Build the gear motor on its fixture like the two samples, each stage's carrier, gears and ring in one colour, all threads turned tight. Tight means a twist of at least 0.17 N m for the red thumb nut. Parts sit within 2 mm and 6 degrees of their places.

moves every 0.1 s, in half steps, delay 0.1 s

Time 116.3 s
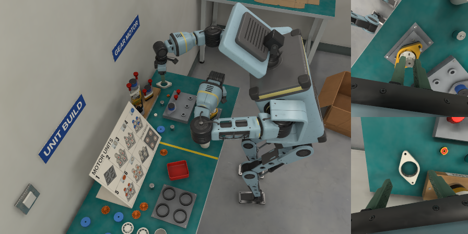C553 R472833582502600500499500400075e546774600 L543826511501600500401501483017e518772438

hold
hold
L498512499
L498526499
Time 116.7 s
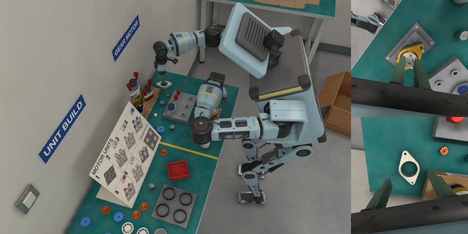C553 R472833582502600500499500400075e546774600 L543826511501600500401501484017e518773438

L498526499
L498520499
L498516499
L500514500
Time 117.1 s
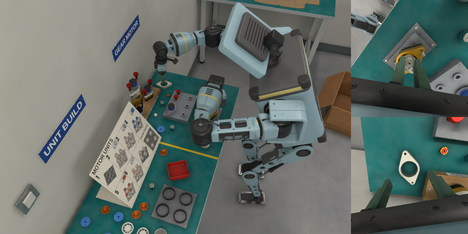C553 R472833582502600500499500400075e546774600 L542831511501600500401501484017e518776437

L500508500
L500504500
hold
hold
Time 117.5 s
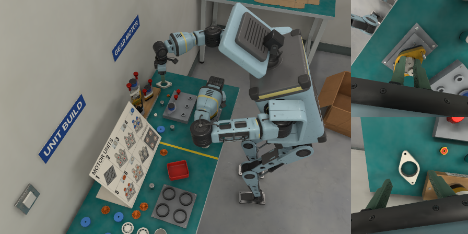C553 R472833582502600500499500400075e546774600 L542833511501600500401501484017e519776437

L500500500500500500510
L500500500500500500507
hold
hold
